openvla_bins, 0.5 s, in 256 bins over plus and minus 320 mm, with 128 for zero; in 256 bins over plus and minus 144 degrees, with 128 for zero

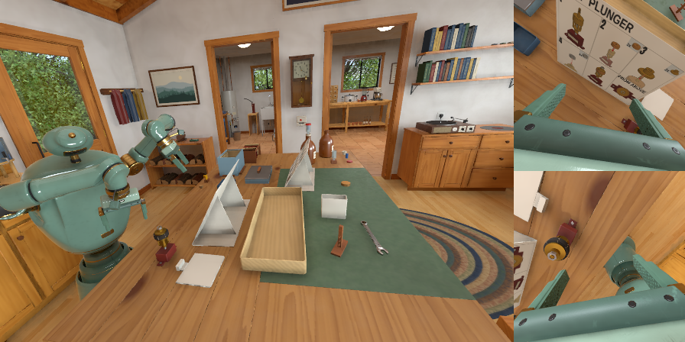R -480 186 792, -6 88 46, -81 23 -54, 110. L -342 -27 1018, 53 75 40, 21 34 -92, 110. Base. Camera 630, -8 -93 -36

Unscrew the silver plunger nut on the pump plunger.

157 122 141 124 138 128 255 128 128 128 128 128 128 255 128 128 128
